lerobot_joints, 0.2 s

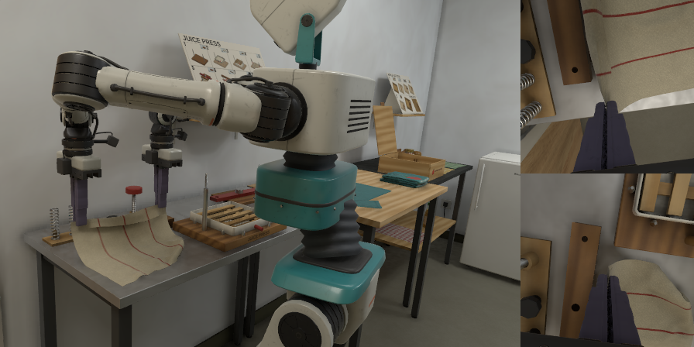R joints 97 0 -110 73 -77 74 -11, 477 42 96, 0 1 -100, -98 17 1, 2. L joints 100 44 -114 85 -81 73 118, 521 280 96, 0 0 -100, -99 17 0, 2. Torso joints 359. Base. Camera -313 898 450, 47 -86 -21, -87 -49 7
{"right_j1.pos": 96.9, "right_j2.pos": 0.2, "right_j3.pos": -109.5, "right_j4.pos": 72.6, "right_j5.pos": -76.7, "right_j6.pos": 73.5, "right_j7.pos": -10.7, "right_grip.pos": 2, "left_j1.pos": 100.1, "left_j2.pos": 44.1, "left_j3.pos": -114.4, "left_j4.pos": 85.4, "left_j5.pos": -81.0, "left_j6.pos": 73.5, "left_j7.pos": 118.5, "left_grip.pos": 2, "t1.pos": 359.4, "forward.pos": 0.0, "left.pos": 0.0, "turn_left.pos": 0.0}

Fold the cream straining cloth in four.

{"right_j1.pos": 97.1, "right_j2.pos": 0.2, "right_j3.pos": -109.4, "right_j4.pos": 72.9, "right_j5.pos": -76.7, "right_j6.pos": 73.6, "right_j7.pos": -10.6, "right_grip.pos": 1, "left_j1.pos": 100.2, "left_j2.pos": 44.3, "left_j3.pos": -114.4, "left_j4.pos": 85.6, "left_j5.pos": -80.9, "left_j6.pos": 73.6, "left_j7.pos": 118.6, "left_grip.pos": 0, "t1.pos": 359.4, "forward.pos": 0.0, "left.pos": 0.0, "turn_left.pos": 0.0}
